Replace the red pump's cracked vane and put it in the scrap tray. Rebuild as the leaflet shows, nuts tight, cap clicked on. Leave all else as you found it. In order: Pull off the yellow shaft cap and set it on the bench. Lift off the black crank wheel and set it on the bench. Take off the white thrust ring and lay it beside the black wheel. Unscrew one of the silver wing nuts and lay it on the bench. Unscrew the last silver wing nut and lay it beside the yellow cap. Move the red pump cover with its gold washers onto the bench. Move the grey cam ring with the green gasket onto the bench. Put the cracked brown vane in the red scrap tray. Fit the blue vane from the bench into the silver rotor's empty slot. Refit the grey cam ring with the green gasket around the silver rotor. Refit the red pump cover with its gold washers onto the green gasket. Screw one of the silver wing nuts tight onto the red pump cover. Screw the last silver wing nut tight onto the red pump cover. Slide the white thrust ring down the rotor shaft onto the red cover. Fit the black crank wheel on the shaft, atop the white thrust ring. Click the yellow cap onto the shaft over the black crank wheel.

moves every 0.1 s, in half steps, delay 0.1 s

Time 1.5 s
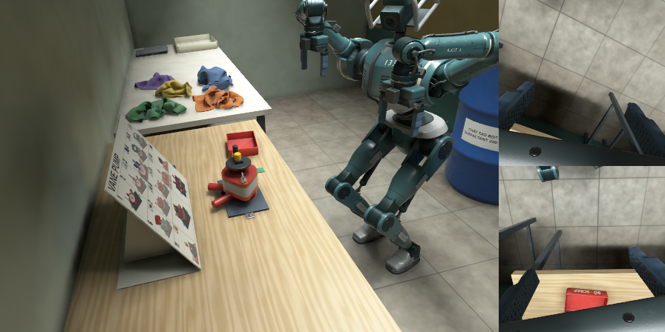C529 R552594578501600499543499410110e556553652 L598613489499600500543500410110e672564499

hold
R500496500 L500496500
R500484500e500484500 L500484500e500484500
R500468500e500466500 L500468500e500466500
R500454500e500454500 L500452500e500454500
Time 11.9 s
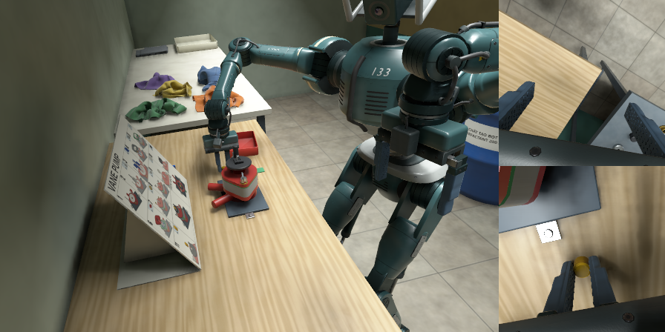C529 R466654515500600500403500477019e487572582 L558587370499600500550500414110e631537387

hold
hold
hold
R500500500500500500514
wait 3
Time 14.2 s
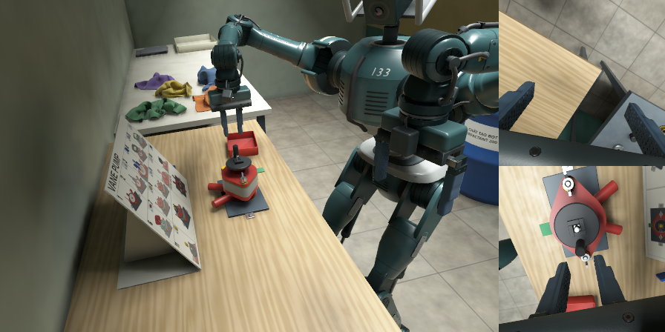C529 R481612485500600500403500476030e485552560 L558587370499600500550500414110e631537387

R500568500
R500538500
R500516500
R500502500
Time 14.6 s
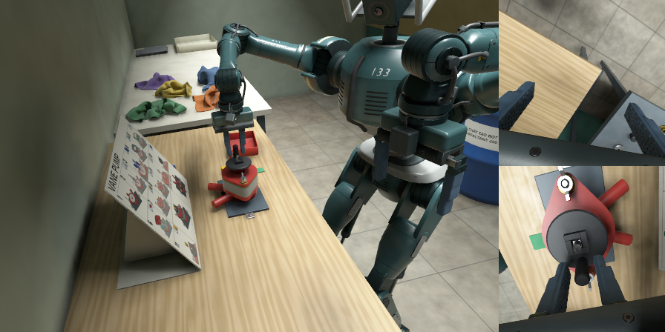C529 R481624485500600500403500476030e483556559 L558587370499600500550500414110e631537387

R501500502500500500478
hold
hold
hold
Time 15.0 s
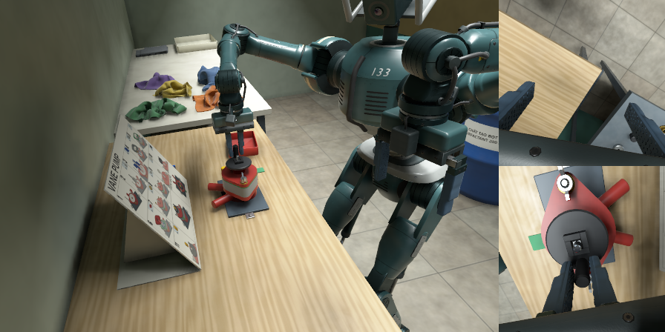C529 R481624485500600500403500477016e483557559 L558587370499600500550500414110e631537387

hold
hold
R499466498
R499432498
R503410498e516458501
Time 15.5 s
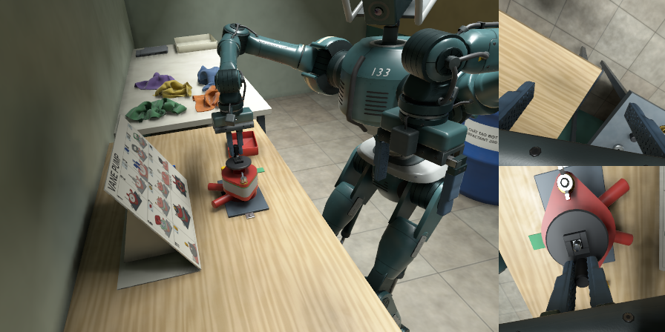C529 R481620485500600500403500476015e484554560 L558587370499600500550500414110e631537387

R511414492
R540446474
R568490457
R579532456
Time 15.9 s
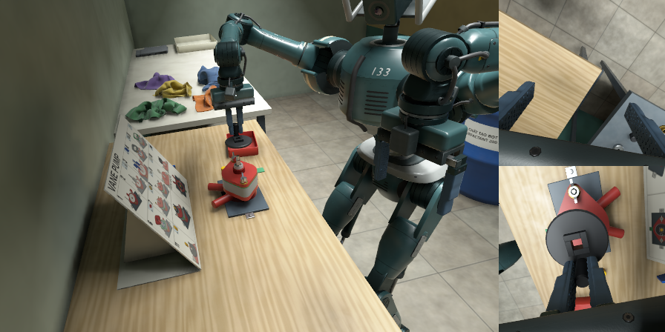C529 R486606481500600500403500476015e486547555 L558587371499600500550500414110e631537387

R573558465
R565576478e494512460
R558584488e495516465
R552590500
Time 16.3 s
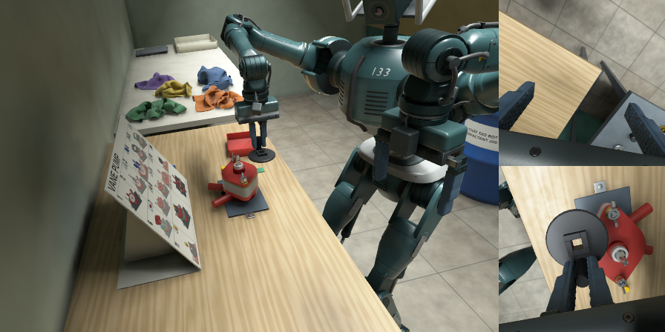C529 R501618475500600500403500476015e485549546 L558587370499600500550500414110e631537387

R544592510
R536590526
R526586543
R512572562
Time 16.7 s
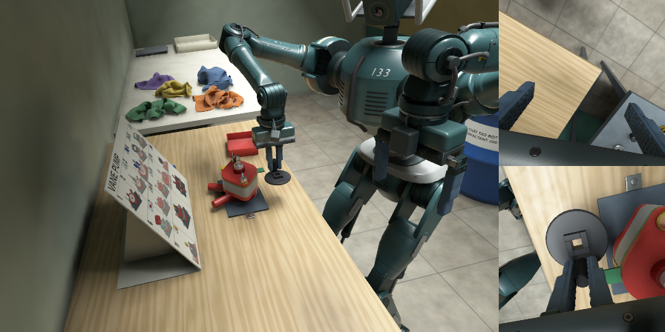C529 R510638478500600500403500476015e483557544 L558587370499600500550500414110e631538387

R503558569
R499546547e495518528
R498540518
R498524501
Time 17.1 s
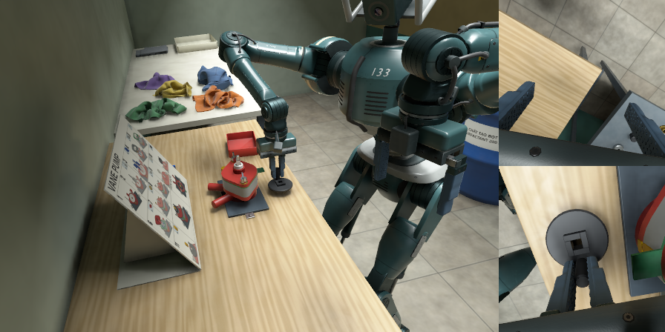C529 R511650489500600500403500477015e481562550 L558586371499600500550500414110e631537387

hold
hold
R500500500500500500516
hold
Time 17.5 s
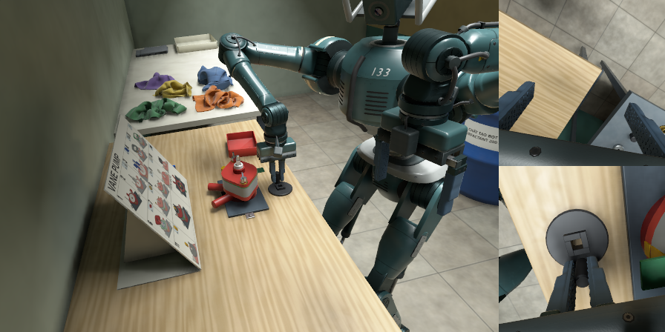C529 R511652489500600500403500477020e481562549 L558587370499600500550500414110e631537387

hold
hold
R500494500
R499462498
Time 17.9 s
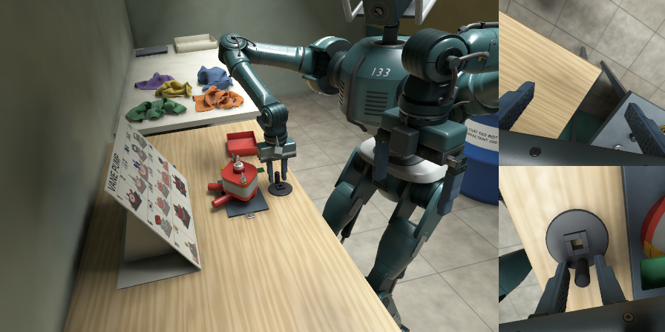C529 R511651489500600500403500477031e481562550 L558587370499600500550500414110e631537387

R496426498500500500509
R490404497
R485400496
R476400490e519454526
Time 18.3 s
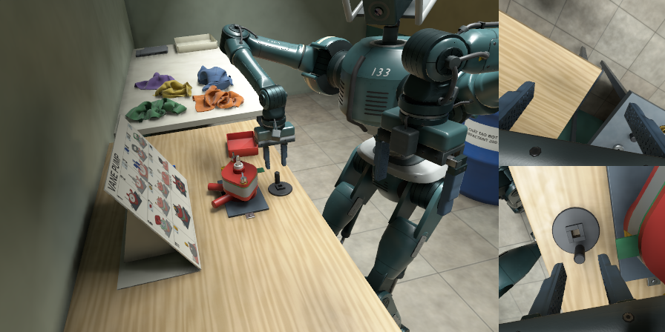C529 R509633489500600500403500477040e484554556 L558587370499600500550500414110e631537387

R468402486e518458519
R458406483e516468513
R449414480500502500500e512476506
R434430476e507484495
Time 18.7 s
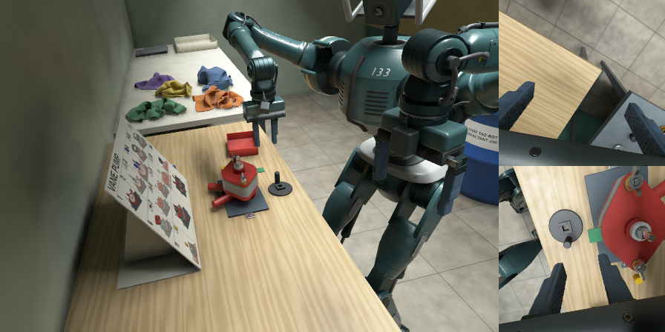C529 R500613485500600499403500477040e487547559 L558587370499600500550500414110e631537387

R426452472
R428502471
R438552475
R457586484
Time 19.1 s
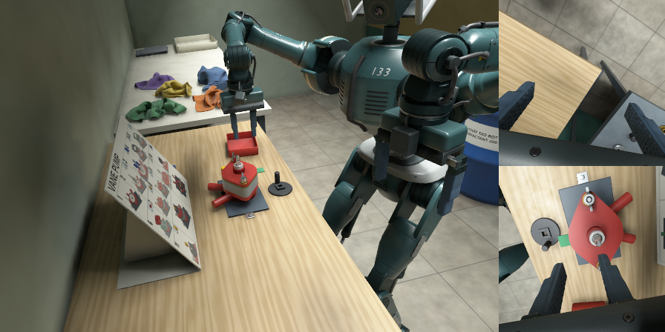C529 R486612479501600500403501477040e486549555 L558587370499600500550500414110e631537387

R474596491
R490584497e488532486
R497564500e493520490
R500534500
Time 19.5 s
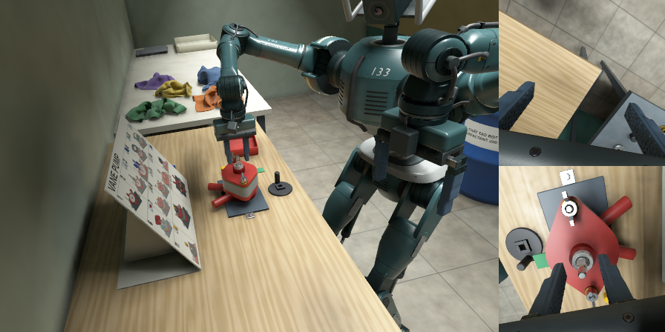C529 R482629478500600500403500477040e483556552 L558587370499600500550500414110e631537387

hold
hold
R500500500500500500476
hold
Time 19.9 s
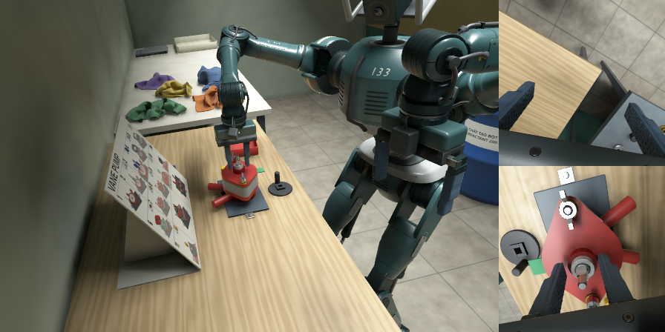C529 R482631478500600499403500477036e483557551 L558587370499600500550500414110e631537387

R500500500
hold
hold
hold
R500468500
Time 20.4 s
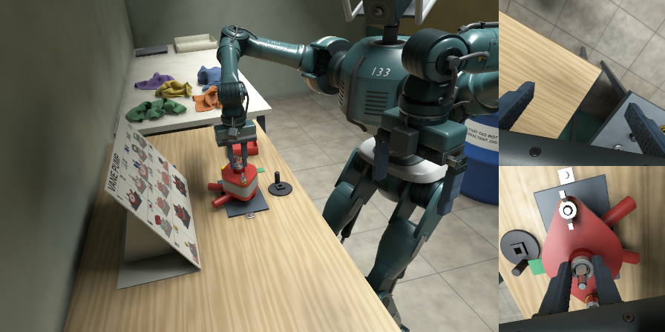C529 R482631478500600500403500477026e483557551 L558587370499600500550500414110e631537387

R500434500
R501410502
R506412505
R527458527
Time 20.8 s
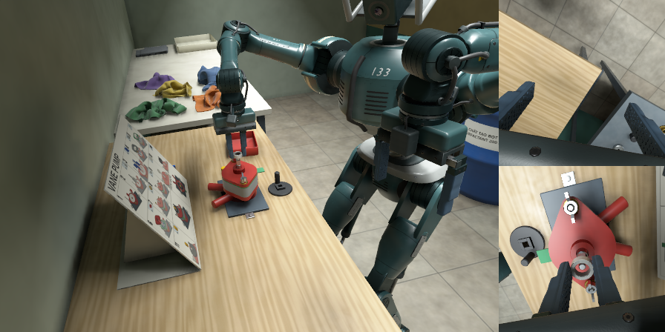C529 R483617479500600499403500477026e485551554 L558587370499600500550500414110e631537387

R548514550e507496544
R556554558
R554568555
R551578547
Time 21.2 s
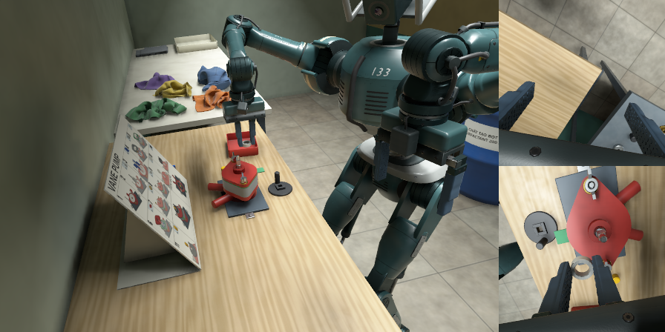C529 R492620488500600499403500477026e486552563 L558587371499600500550500414110e631537387

R547582545
R541584540e493530515
R537588538e493530505
R531590530
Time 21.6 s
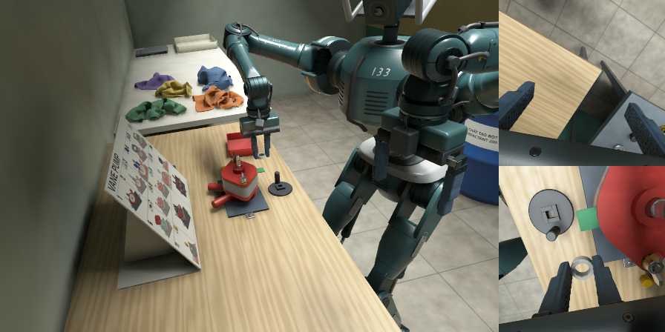C529 R501638497500600500403500477026e484559566 L558587370499600500550500414110e631538387

R522586521
R514568512
R506548505e491532494
R501526502e494522499
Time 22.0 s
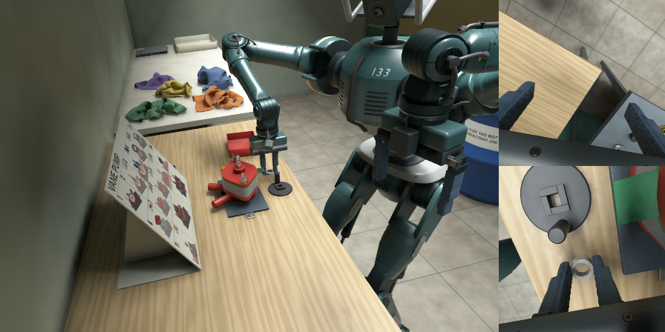C529 R505654501500600500403500477026e482567565 L558587370499600500550500414110e631537387

Re498512504
hold
hold
R500500500
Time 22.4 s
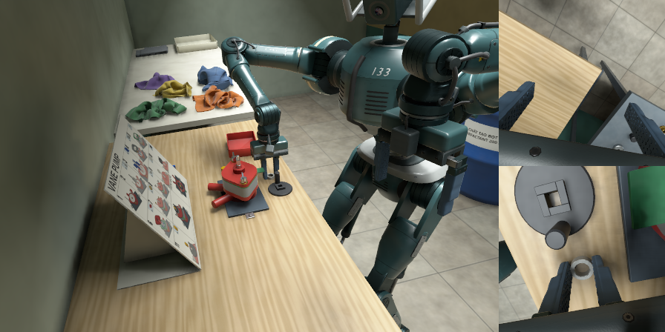C529 R505656501500600500403500478026e482568565 L558587370499600500550500414110e631537387

hold
hold
hold
R500500500500500500514
hold
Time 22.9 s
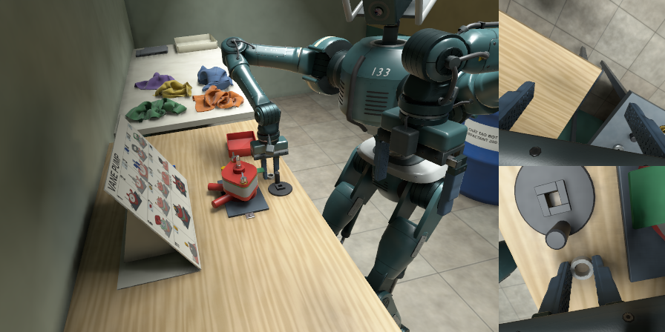C529 R506656501500600500403500478030e482568565 L558587370499600500550500414110e631537387

hold
hold
R499498498
R495466493
R491426487500500500492
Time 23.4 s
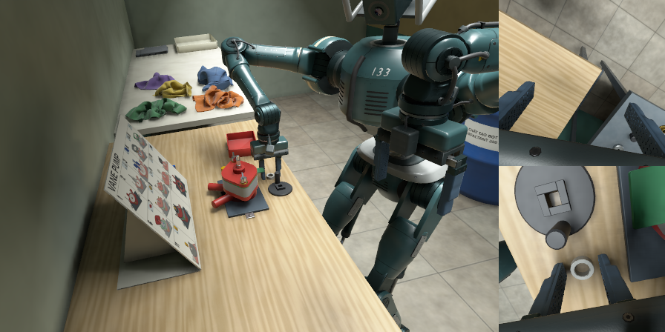C529 R505655501500600500403500478040e482567565 L558587370499600500550500414110e631537387

R485402472
R479402456
R470408440e506452464
R465418429e505456448
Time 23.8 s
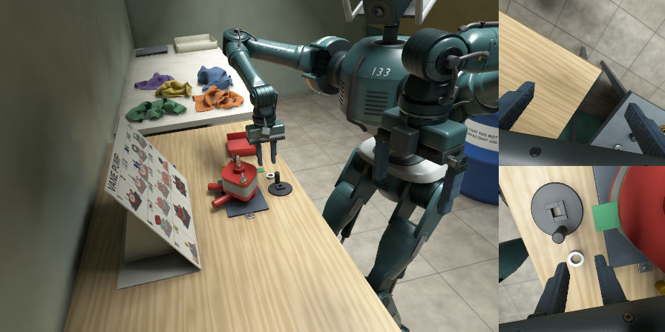C529 R502635494500600500403500477032e484557563 L558587370499600500550500414110e631537387

R459426419500498500500
R457438412
R453450406
R453466403
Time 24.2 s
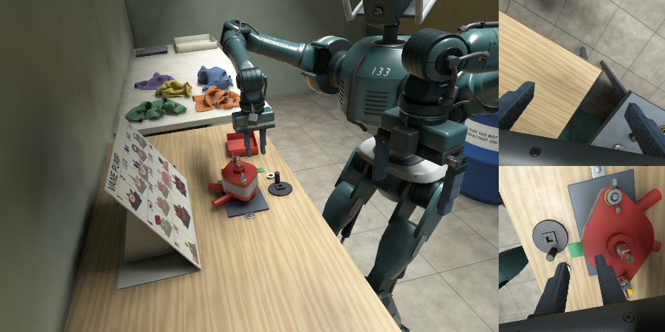C529 R493620477501600500403501477032e484552548 L558587370499600500550500414110e631537387

R463510423
R474558450500500503500
R487580478e494532467
R494572492
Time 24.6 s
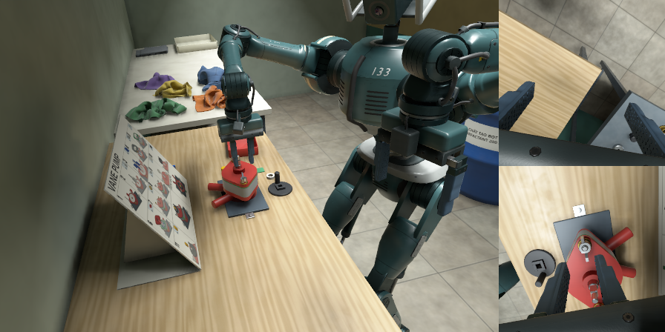C529 R486625463501600500403501477032e484557536 L558587370499600500550500414110e631537387

R500546500
hold
hold
R500500500500500500477
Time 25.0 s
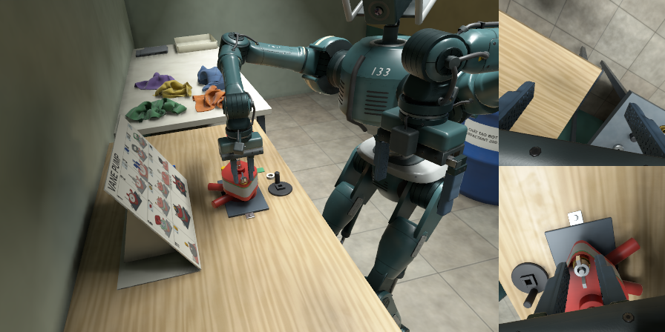C529 R486633462500600500403500477032e483559535 L558587370499600500550500414110e631537387

hold
hold
hold
hold
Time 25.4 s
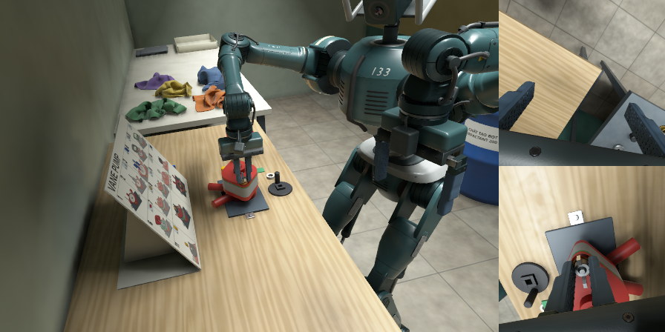C529 R486633462500600500403500477017e483559535 L558587370499600500550500414110e631537387

hold
R498500501500454500500
R498500501500410500500
R497500500500388500500
R497500500500388500500e497512502
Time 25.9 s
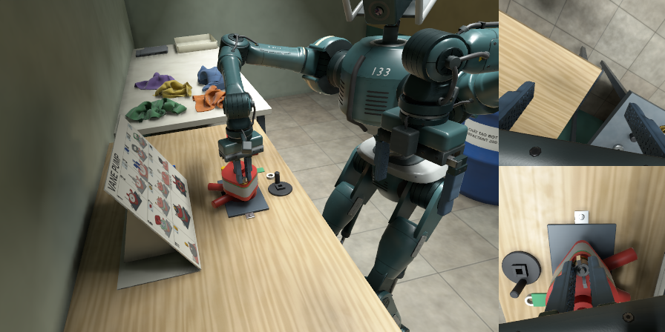C529 R487633462500600500427500432017e482562536 L558587370499600500550500414110e631537387

R497500500500386500500
R496500498502394499500
R496500498502432499500
R496500498500474500500
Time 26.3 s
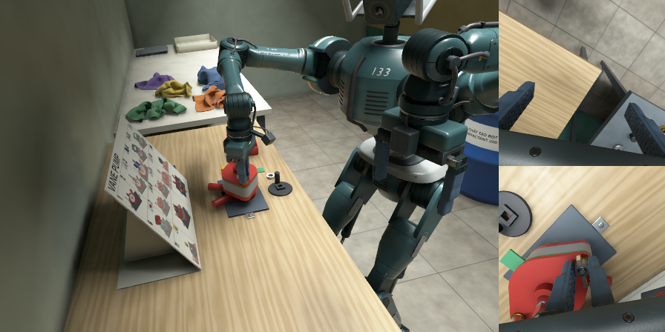C529 R487633463501600500484500401017e482564536 L558587371499600500550500414110e631537387

hold
hold
R500500500500500500500
hold
hold
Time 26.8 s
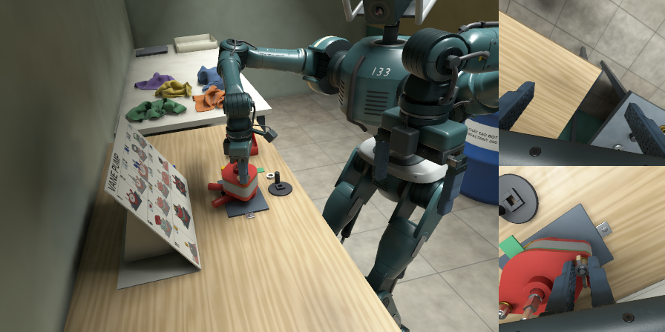C529 R487633463501600500489500401017e482564536 L558587370499600500550500414110e631537387

hold
R499500498500500500523
hold
hold
hold
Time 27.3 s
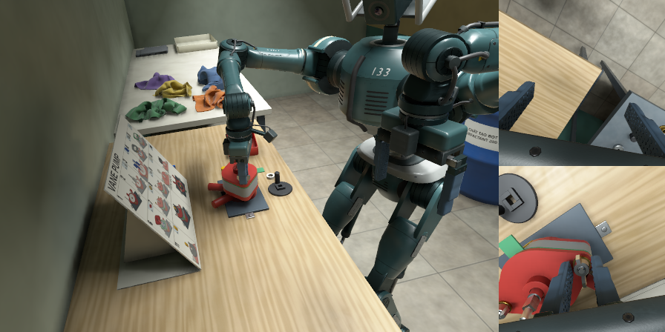C529 R486633462501600500489500401033e482564536 L558587370499600500550500414110e631537387

hold
hold
hold
R498492501
R496480501498500501500
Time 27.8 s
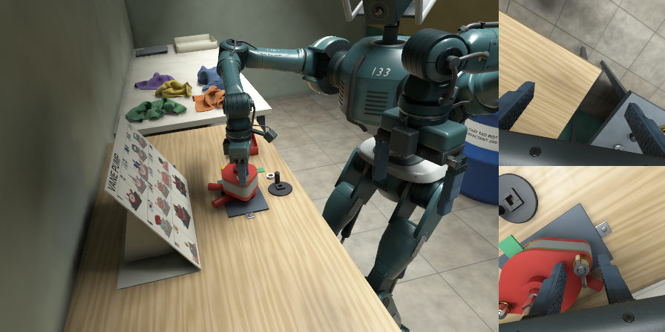C529 R486633462501600500489500401040e482564536 L558587370499600500550500414110e631537387

R485480496
R471492491
R466500480
R470500468
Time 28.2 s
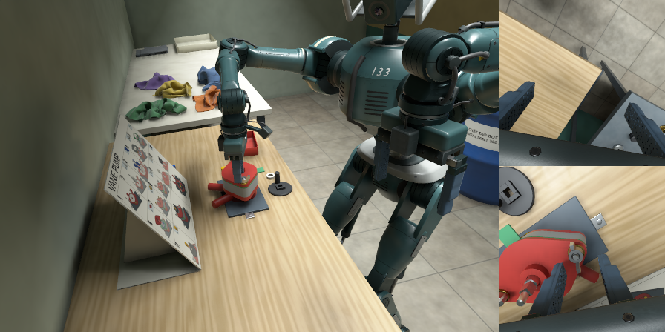C529 R481630460500600499489499401040e482564535 L558587370499600500550500414110e631537387

R487498458
R506498454
R534500461
R561500479
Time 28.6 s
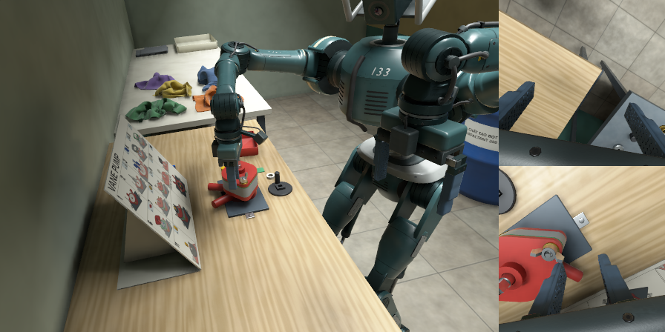C529 R484630452500600500489500401040e484565527 L558587370499600500550500414110e631537387

R561500506
R546500526
R516500543
R495500548e491492543
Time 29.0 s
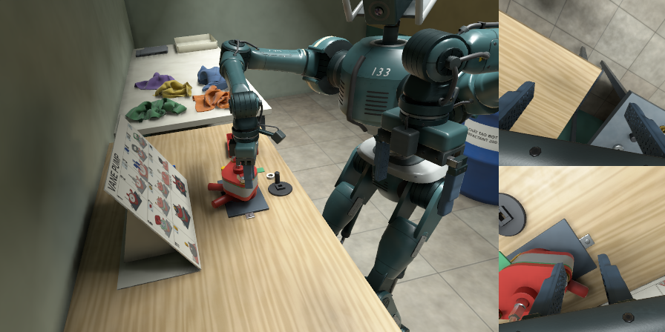C529 R491630456500600499490499401039e483563530 L558587370499600500550500414110e631537387

R466500539e494494536
R441500520
R438500495
R451500473
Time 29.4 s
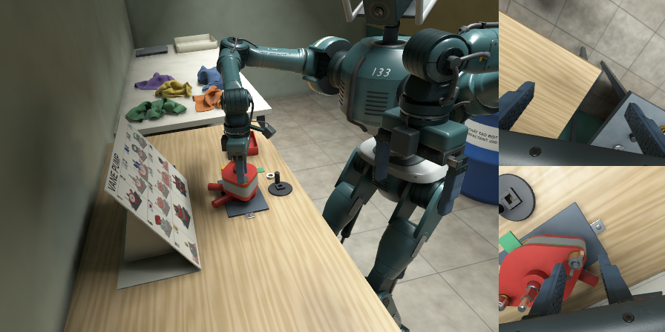C529 R482630460501600499489499401040e482563535 L558587371499600500550500414110e631538387

R483500458501500502500
R506498454
R535498463
R558498478
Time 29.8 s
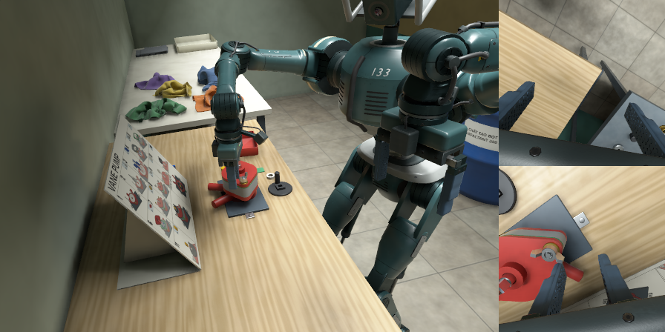C529 R482630452500600500489500401040e484564527 L558587370499600500550500414110e631537387

R561500506
R546500526
R516500543
R494500546
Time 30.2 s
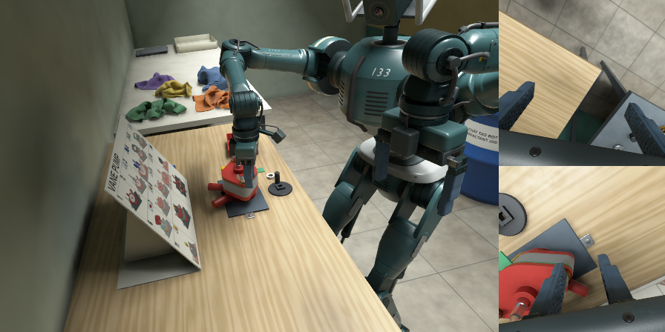C529 R491629456499600499489499401039e483563530 L558587370499600500550500414110e631537387

R467500536
R440500523
R437500498
R454500474
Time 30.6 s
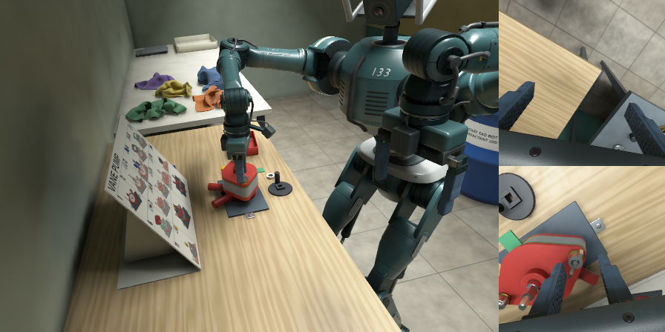C529 R481629460500600500489500401040e482564535 L558587371499600500550500414110e631538387

R486500456
R508498453e512496455
R535498463
R558498478
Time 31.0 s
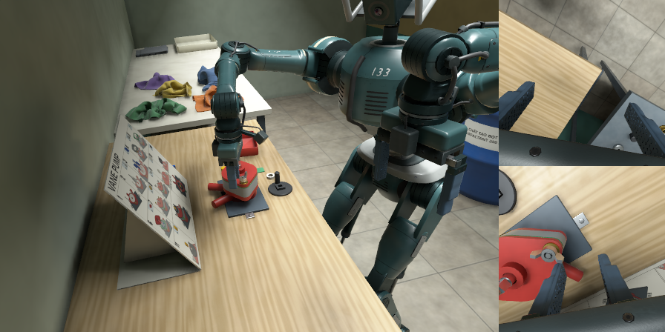C529 R482629452500600500489500401040e484564527 L558587370499600500550500414110e631537387

R561500506
R547500528
R519500543
R494500546
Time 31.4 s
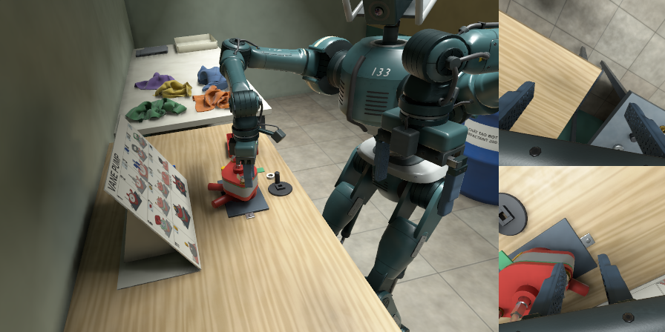C529 R491629456500600499489499401039e483562530 L558587370499600500550500414110e631537387

R465500537
R439500521
R438500495
R454500474
